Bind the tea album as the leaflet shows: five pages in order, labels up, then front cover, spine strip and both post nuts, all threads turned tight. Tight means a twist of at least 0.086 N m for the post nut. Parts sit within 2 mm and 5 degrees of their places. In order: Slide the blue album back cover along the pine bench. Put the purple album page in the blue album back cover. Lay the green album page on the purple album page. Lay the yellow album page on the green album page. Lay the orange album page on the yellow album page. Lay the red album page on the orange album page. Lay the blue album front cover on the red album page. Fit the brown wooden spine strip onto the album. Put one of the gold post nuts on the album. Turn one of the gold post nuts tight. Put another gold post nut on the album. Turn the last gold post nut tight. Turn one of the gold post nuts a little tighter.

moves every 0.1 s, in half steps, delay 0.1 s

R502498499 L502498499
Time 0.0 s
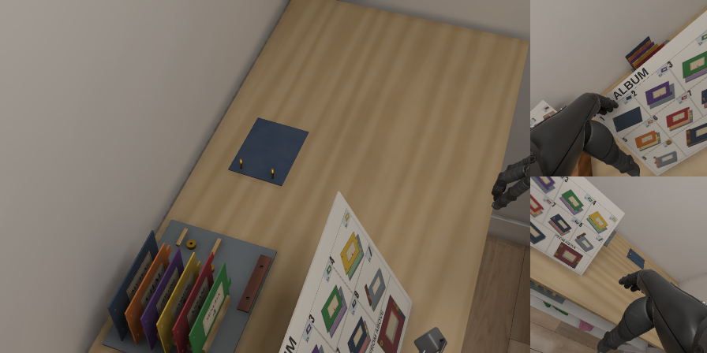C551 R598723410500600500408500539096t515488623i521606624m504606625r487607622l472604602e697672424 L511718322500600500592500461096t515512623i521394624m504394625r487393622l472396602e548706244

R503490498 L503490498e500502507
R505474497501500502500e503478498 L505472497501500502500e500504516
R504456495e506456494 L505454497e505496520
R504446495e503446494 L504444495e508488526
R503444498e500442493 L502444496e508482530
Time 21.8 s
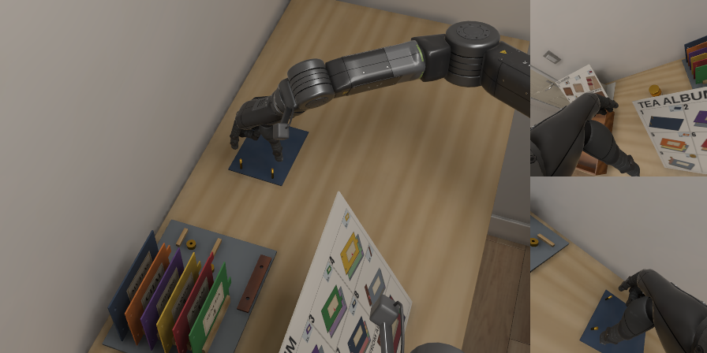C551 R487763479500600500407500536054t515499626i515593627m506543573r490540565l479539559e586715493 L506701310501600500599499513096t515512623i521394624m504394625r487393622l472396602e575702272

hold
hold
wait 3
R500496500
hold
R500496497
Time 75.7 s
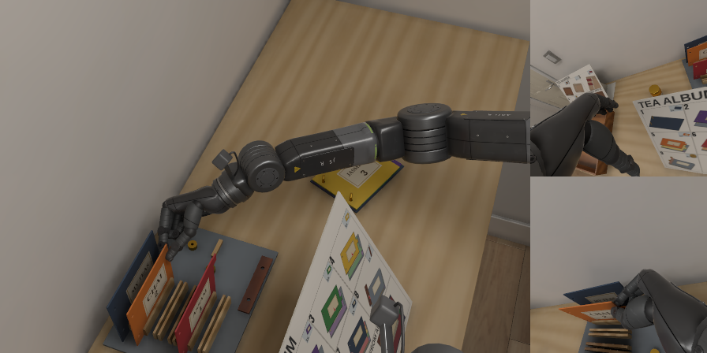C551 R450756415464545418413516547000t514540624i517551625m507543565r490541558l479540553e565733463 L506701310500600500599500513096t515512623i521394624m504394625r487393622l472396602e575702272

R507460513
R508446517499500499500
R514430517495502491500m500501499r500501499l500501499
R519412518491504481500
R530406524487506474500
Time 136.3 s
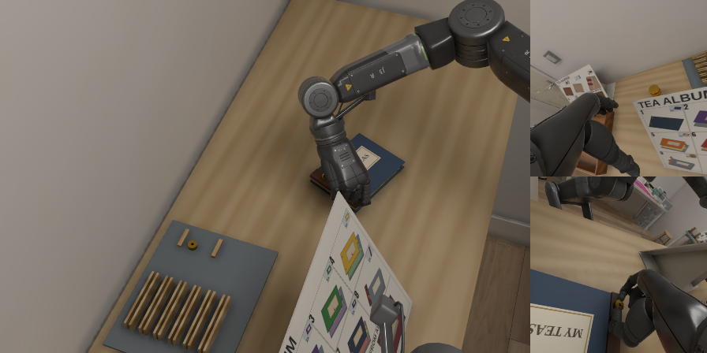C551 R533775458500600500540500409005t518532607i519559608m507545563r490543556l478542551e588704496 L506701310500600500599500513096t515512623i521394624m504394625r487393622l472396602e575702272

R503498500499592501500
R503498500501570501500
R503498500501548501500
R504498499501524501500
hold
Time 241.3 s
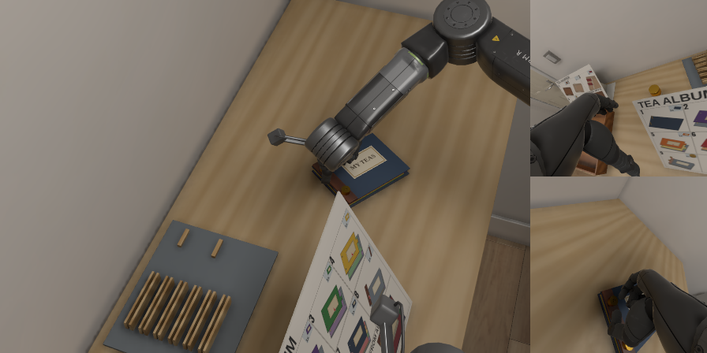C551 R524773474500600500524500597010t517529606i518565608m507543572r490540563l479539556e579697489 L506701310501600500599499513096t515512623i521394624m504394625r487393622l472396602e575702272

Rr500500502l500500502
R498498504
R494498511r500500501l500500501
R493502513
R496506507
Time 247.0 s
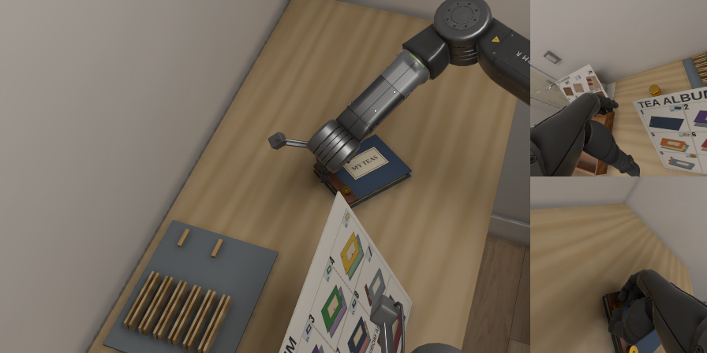C551 R523775476500600501518499598005t517532607i518561608m506544574r490540566l478539560e580698490 L506701310500600500599500513096t515512623i521394624m504394625r487393622l472396602e575702272

R501498499500508500500t501507496i501492495m500500498r500500498l501500498
R500500497500508500500t501514493i502488493m500500497r500500497
R501500499500508500500t502515492i503487492m500500497r500500497l501500497
R501502499t502516492i503485492m500500497r500500497
Rm500500497r500500497l500500498
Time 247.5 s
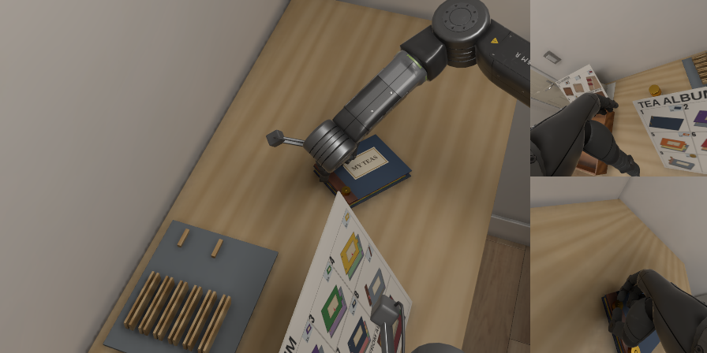C551 R523775476500600501525499597004t518533606i521560608m506544571r490540563l479539557e579699489 L506701310500600500599500513096t515512623i521394624m504394625r487393622l472396602e575702272

R501502499500504500500i500484491m500500497r500500497l500500498
R504502499500508500500m500500497r500500497l500500498
R504502499500508500500
R501502499500508500500m500500497r500501497l500501498
hold
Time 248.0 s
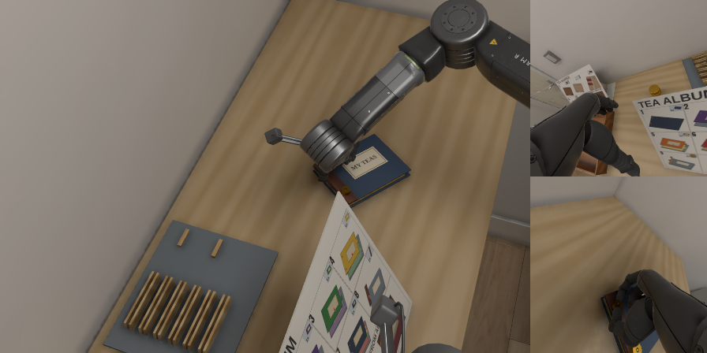C551 R523775476499600501530499595004t518533606i521560608m506544566r490540559l479540554e578699489 L506701310500600500599500513096t515512623i521394624m504394625r487393622l472396602e575702272

hold
R501502499500520500500t503515492m500501498r499501499l500501498
R501502499500542500500
R503502497499548499500
R503502497499542499500i500484490r500502499e481502482
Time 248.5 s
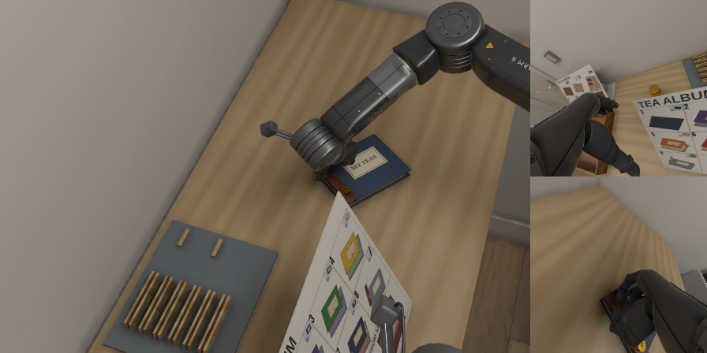C551 R523775476500600501551499586004t515533606i521560608m506545563r490542557l478541551e575700486 L506701310500600500599500513096t515512623i521394624m504394625r487393622l472396602e575702272

R504504499500528500500
hold
hold
hold
Rt506515492
R504502499500514500500
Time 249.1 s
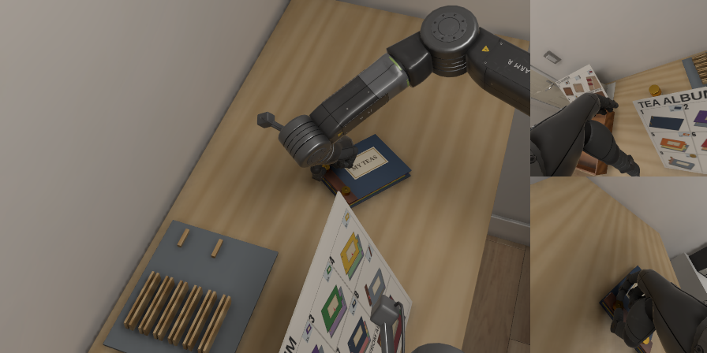C551 R523775476500600501561499579004t515533606i520560608m506545563r490543556l478541551e573700485 L506701310500600500599500513096t515512623i521394624m504394625r487393622l472396602e575702272

R503502497499534501500
R503502497499546501500
R501502499499548499500t506516492
R501502499499536499500
R503502500500520500500
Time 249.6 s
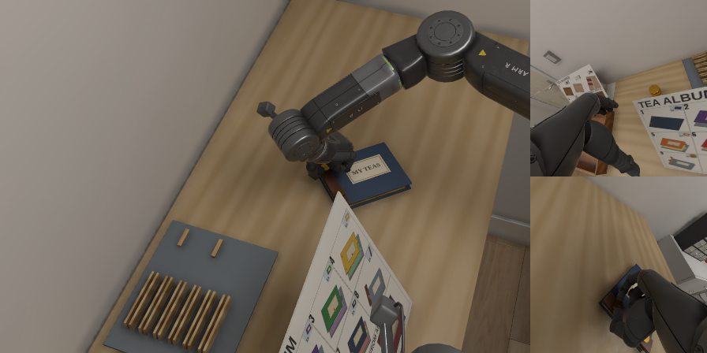C551 R523775476499600501580500560004t516533606i520560608m506545563r490543556l478541551e571701482 L506701310500600500599500513096t515512623i521394624m504394625r487393622l472396602e575702272

hold
hold
R504502499500522500500
R504502499500544500500
R501502499500550500500
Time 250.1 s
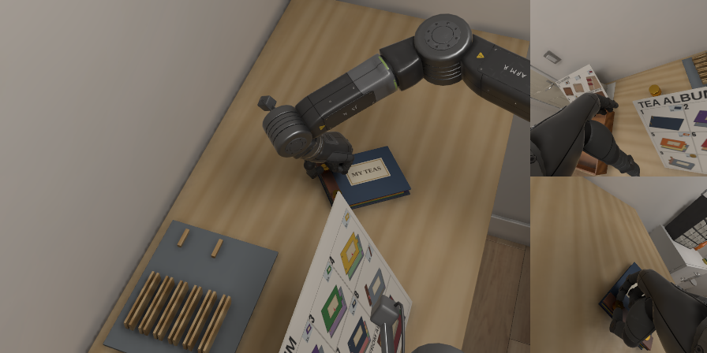C551 R523775476500600501587500549004t516533606i520560608m506545563r490543556l478541551e570702482 L506701310500600500599500513096t515512623i521394624m504394625r487393622l472396602e575702272

R501502499500544500500t506516491
R503502500499528501500
hold
hold
R503502500
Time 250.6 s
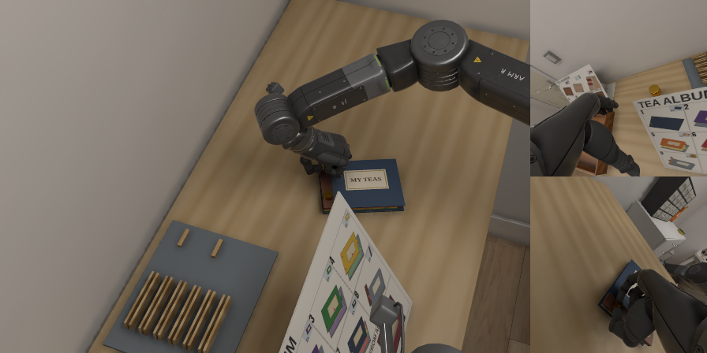C551 R523775475500600501598500521004t517533606i520560608m506545563r490543556l478541551e569704480 L506701310500600500599500513096t515512623i521394624m504394625r487393622l472396602e575702272

hold
R503502500500514500500
R501502499500534500500
R501502499500546500500
R501502499500548500500
R503502500500536500500
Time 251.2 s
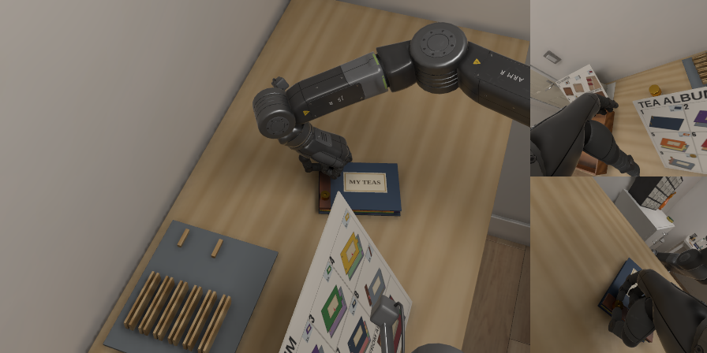C551 R522775475500600501600500502005t518533606i520560608m506545563r490543556l478541551e569705480 L506701310500600500599500513096t515512623i521394624m504394625r487393622l472396602e575702272

hold
R503502500499506501500
Rt506516492
hold
Rt505512494i501487492
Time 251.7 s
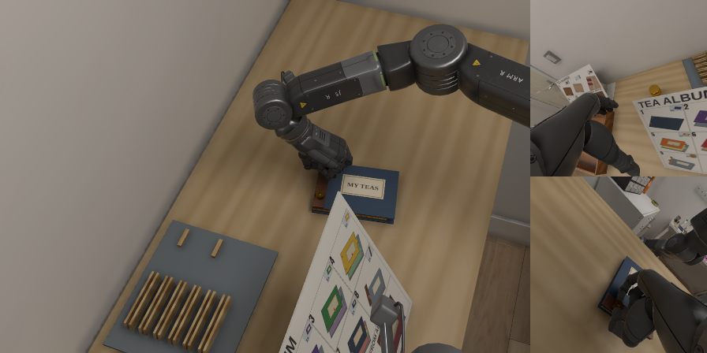C551 R522775475500600500599500487005t518533606i520560608m506545563r490543556l478541551e569706480 L506701310500600500599500513096t515512623i521394624m504394625r487393622l472396602e575702272

Rt502504498i500496498
R503500500t499500500i499500500
Rt499498500i499502500
Rt500497500i500502500
Rt500497500i500503500
Rt500496500i500503500
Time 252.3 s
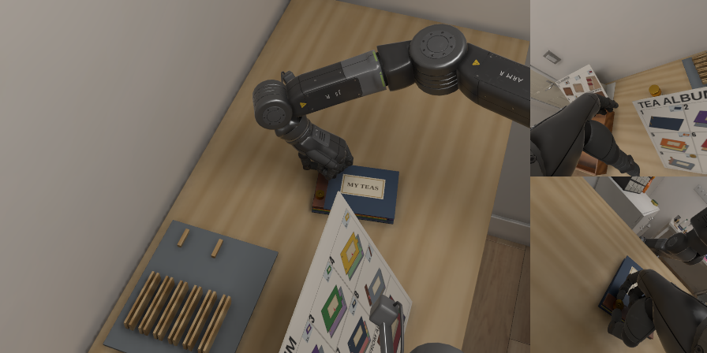C551 R522776475500600500599500486008t518530606i520562608m506545563r490543556l478541551e569706480 L506701310501600500599499513096t515512623i521394624m504394625r487393622l472396602e575702272

Rt500498500i500503500
Ri499502500m500499505r500498503l500500503
Ri498501500m500498507r500499503l500499503
R501494499m500498507r500498506l501498506
R501486499m500500506r500499504l500499504
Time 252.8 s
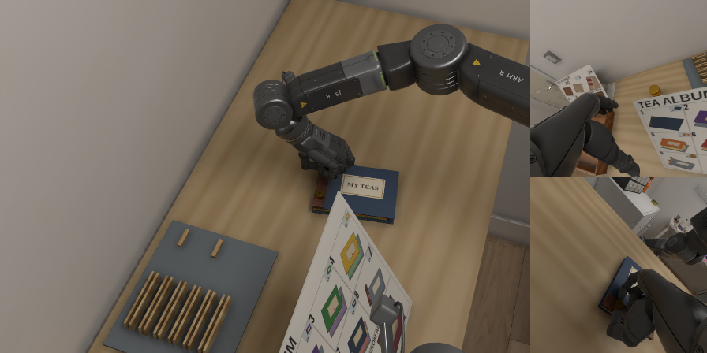C551 R522776475500600500599500486011t518528606i519565608m506543569r490542559l478541554e569706480 L506701310500600500599500513096t515512623i521394624m504394625r487393622l472396602e575702272

R502478496m500501504l500500503
R501478480500494500500m500501503r500500502l500500502
R495482460500486500500i499500500r500500502
R490490446501482501500r500500502
R488496437501478501500r500500502l501500501e475492471
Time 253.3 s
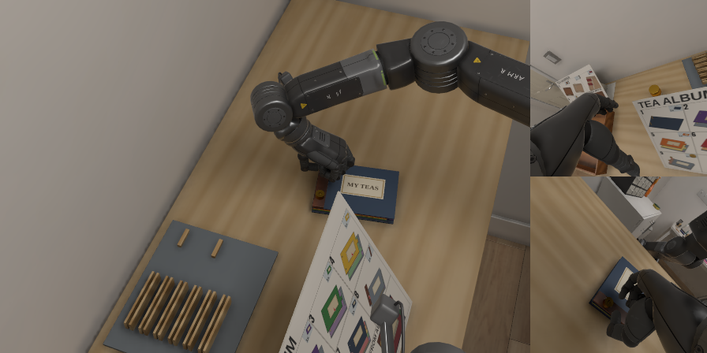C551 R521772470500600500600500492012t518528606i518565608m506543574r490541564l478540558e569704480 L506701310500600500599500513096t515512623i521394624m504394625r487393622l472396602e575702272

R490500440500480500500
R494502450500484500500
R498510469500490500500r500499501
R499512487
R500508497500498500500
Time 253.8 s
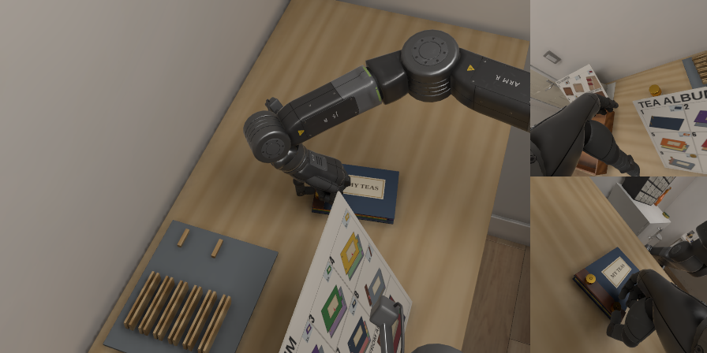C551 R519773459499600501600501506012t518528606i517565608m506543574r490540566l479540559e564704474 L506701310501600500599499513096t515512623i521394624m504394625r487393622l472396602e575702272

hold
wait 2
R503500500t500505500i501495500
R503502500499502499500
Ri501495500
R503498497500504500500t499498500i500495500
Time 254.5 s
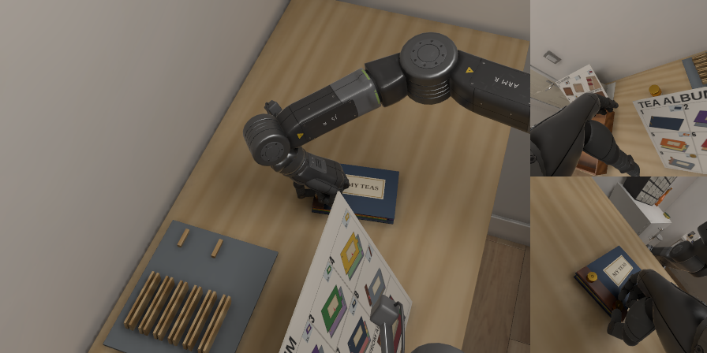C551 R519775459500600500600500506007t518531606i518562608m506543574r490540566l479540559e564705473 L506701310500600500599500513096t515512623i521394624m504394625r487393622l472396602e575702272

R503498497500512500500t500500499i500497499
R501498499500520500500t500507496i501492495m500500498r500501498l500500498
R501500499500524500500t502514493i503488492m500500497r500500497
R501500499500526500500t502515493i503486491m500500497r500500497l501500497
R501502499500526500500t502516493i502484491m500500497r500500497
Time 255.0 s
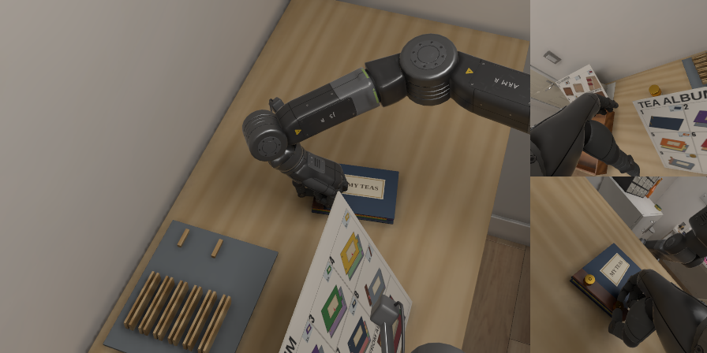C551 R519775459500600500600500494005t517532606i519560608m506544572r490540564l479540558e564705473 L506701310500600500599500513096t515512623i521394624m504394625r487393622l472396602e575702272

R503504500500528500500t502516492m500500497r500500497l501500498
R503504500500526500500m500500497r500500497l500500498
R503504500500526500500i500484490m500500497r500500497l500500498
R503504500501526501500
R501504499500526500500m500500497r500501497l500501498
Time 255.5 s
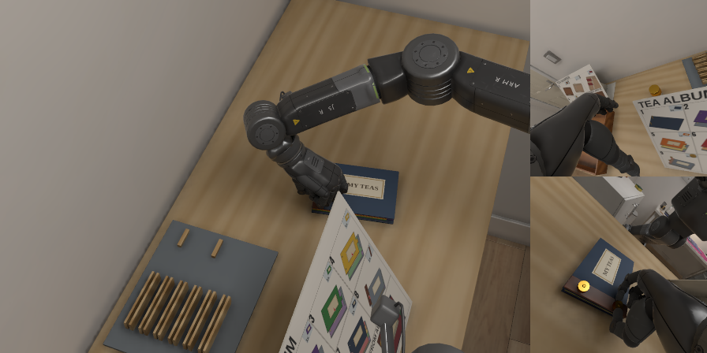C551 R519775458500600500596500471004t516533606i521560608m506544567r490540560l479540554e565707475 L506701310500600500599500513096t515512623i521394624m504394625r487393622l472396602e575702272

R501502499500516500500
hold
Rt506515492m500501498r499501499l500501499
hold
hold
R503502500500522500500r500502499
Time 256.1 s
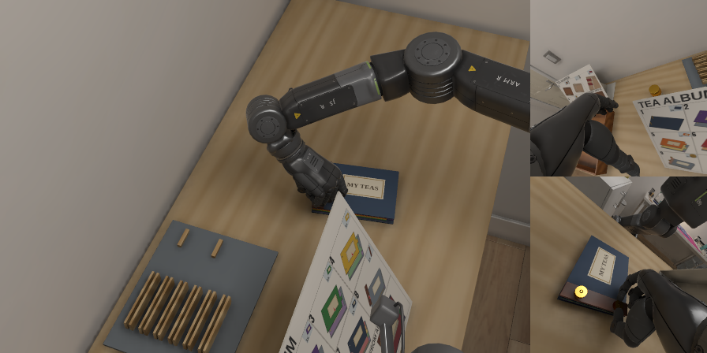C551 R518775458500600500591500459004t515533606i520560608m506545563r490541557l478541552e566707476 L506701310500600500599499513096t515512623i521394624m504394625r487393622l472396602e575702272

R503502500500542500500
R501502501500548500500
R501502501500544500500
R501502501500528500500
hold
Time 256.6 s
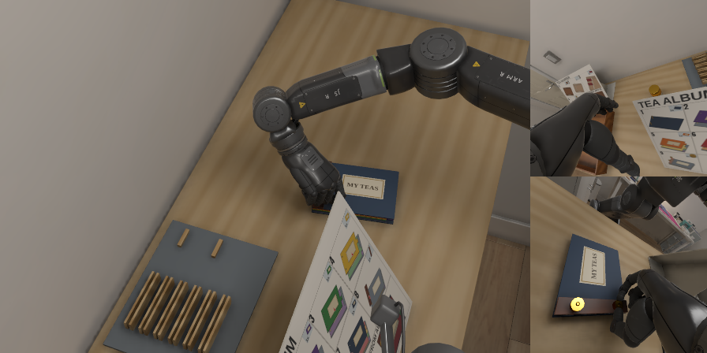C551 R518775458500600500575500434004t515533606i520560608m506545563r490543556l478542551e570708480 L506701310500600500599500513096t515512623i521394624m504394625r487393622l472396602e575702272

R503502500
hold
Rt507515492
R503502500500514500500
R503502500500534500500
R501502501501546501500
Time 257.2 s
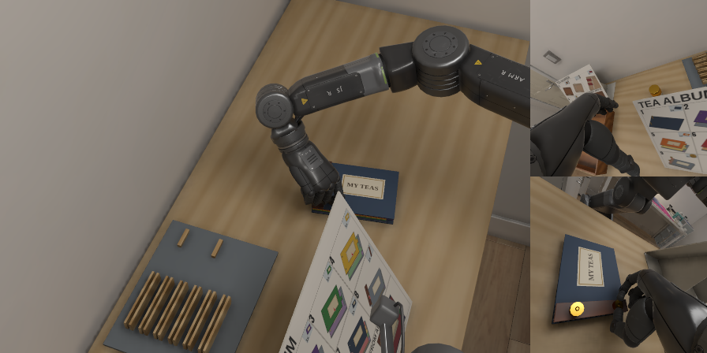C551 R518775458500600500570500429004t516533606i520560608m506545563r490543556l478542551e571708482 L506701310500600500599499513096t515512623i521394624m504394625r487393622l472396602e575702272

R503502503501548501500
R503502503500536500500
R503502500500518500500
R501502499500506500500
hold
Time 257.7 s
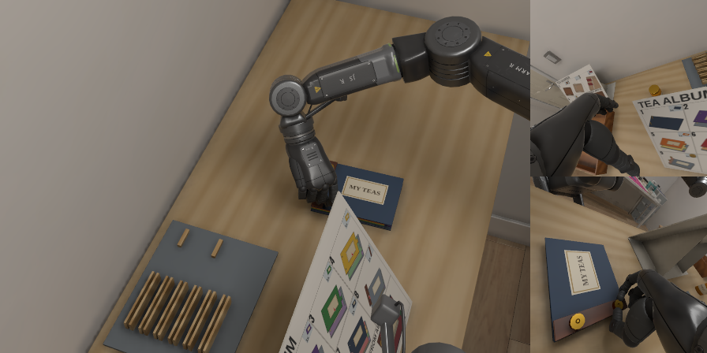C551 R518775459500600500544500410004t517533606i520560608m506545563r490543556l478542551e577708487 L506701310500600500599500513096t515512623i521394624m504394625r487393622l472396602e575702272

hold
R501502499500522500500
R501502499500542500500e532492525
R503502500500550500500
R504502502500546500500
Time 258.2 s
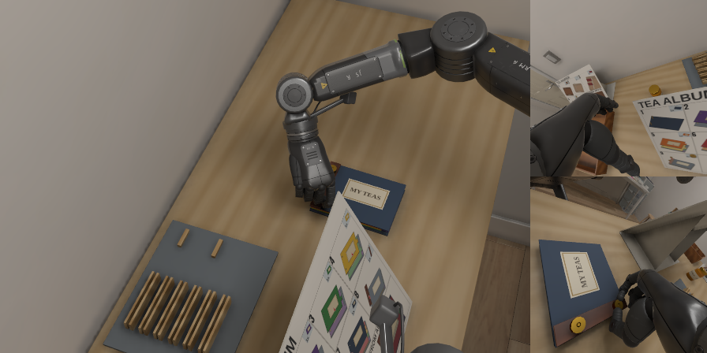C551 R518775459500600500527500404004t517533606i520560608m506545563r490543556l478542551e580707490 L506701310500600500599499513096t515512623i521394624m504394625r487393622l472396602e575702272

R503502503500528500500t506515492
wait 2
Rt505512494i501486492
Rt502504498i500495498
R503500500t500499500i500501500
Rt499498500
Rt500497501i500502500
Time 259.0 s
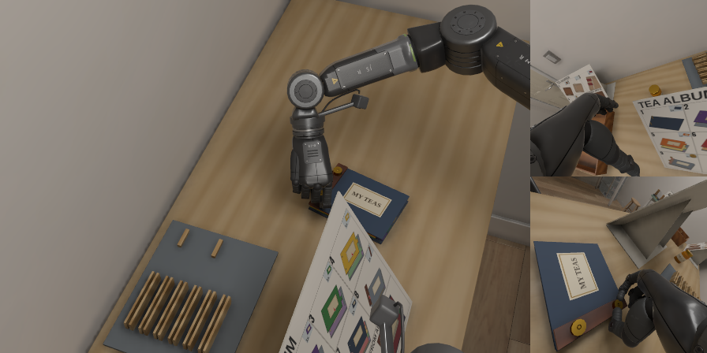C551 R518775459500600499511499401005t518533606i520560608m506545563r490543556l478542551e584706493 L506701310500600500599500513096t515512623i521394624m504394625r487393622l472396602e575702272

Rt500497501i500502500
Rt500494501i499507500m500500502r500499501l500499501
Rt499490500i497512500m500499506r500500503l500499504
Rt498487501i497515499m500500506r500499504l500499503
Rt497486509i497515508m500500506r500497504l501499506
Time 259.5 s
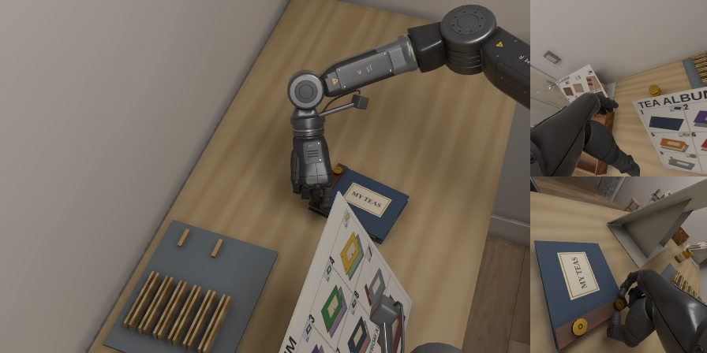C551 R518776459500600500511500401017t517525607i519569608m506544566r490542557l478541553e584706493 L506701310500600500599500513096t515512623i521394624m504394625r487393622l472396602e575702272

Rt498489508i498510508m500500505r500498505
Rt498494506i498505506m500499504r500499505l501499504
Ri498505503r500501503
Rt500499500m500500501r500500502
R502504496503500500500t501500500i498506502m500500501
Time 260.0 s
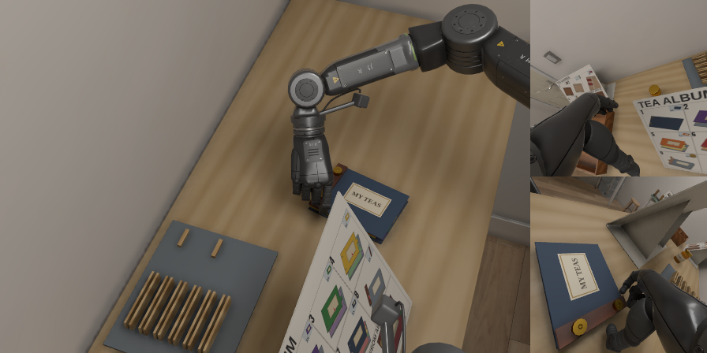C551 R518775459500600499511499401037t514510616i516581615m506543573r490540565l479539559e585706493 L507701310500600500599500513096t515512623i521394624m504394625r487393622l472396602e575702272

R502502496i498507502
hold
R501490499i500501500
R501478499i501498499
R501464499i501497499
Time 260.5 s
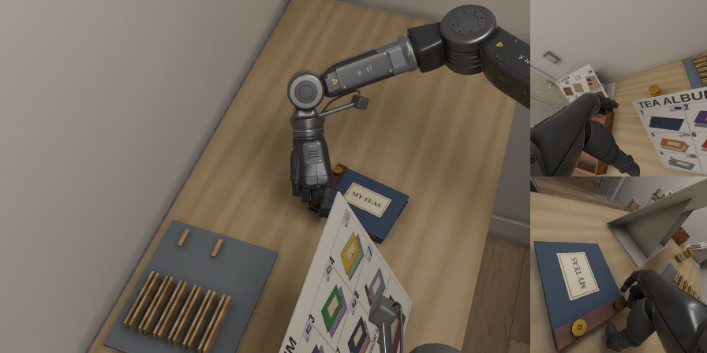C551 R518774459500600500511500401040t515510616i514586617m506543574r490540566l479539560e585705494 L506701310501600500599499513096t515512623i521394624m504394625r487393622l472396602e575702272

R503452497
R507434496
R516416491
R535412476
R550424466
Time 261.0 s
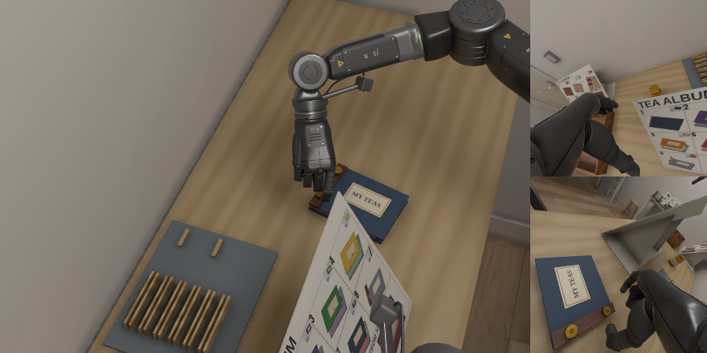C551 R519761458500600500511500401039t515510616i515584616m506543574r490540566l479539560e588702496 L506701310501600500599499513096t515512623i521394624m504394625r487393622l472396602e575702272

R549444467
R533466477
R517484486
hold
hold
